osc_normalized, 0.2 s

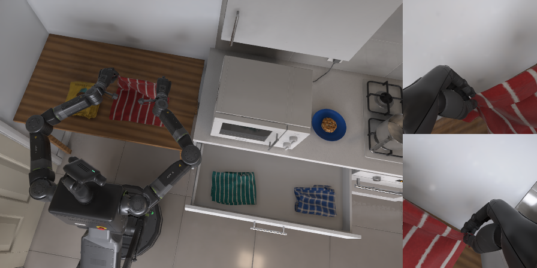R 739 -194 983, 57 12 -82, 82 0 57, 0, tips 12 39 124, 23 49 125, 5 55 126, -10 43 56, -22 42 51. L 746 66 984, 56 -14 -82, -82 4 -57, 0, tips 15 -39 124, 21 -52 126, 3 -52 126, -13 -47 122, -28 -49 109. Base. Camera -52 -460 2441, 34 0 -94, 14 -99 5

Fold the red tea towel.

[0.168, -0.027, 0.009, 0.010, -0.032, -0.006, 1.00, 0.000, 0.000, 0.000, 0.000, 0.000, 0.000, 0.000, 0.000, 0.000, 0.000, 0.000, 0.000, 0.000, 0.000, 0.000, 0.163, -0.030, 0.009, -0.012, -0.038, 0.007, 1.00, 0.000, 0.000, 0.000, 0.000, 0.000, 0.000, 0.000, 0.000, 0.000, 0.000, 0.000, 0.000, 0.000, 0.000, 0.000, 0.000, 0.000, 0.000]
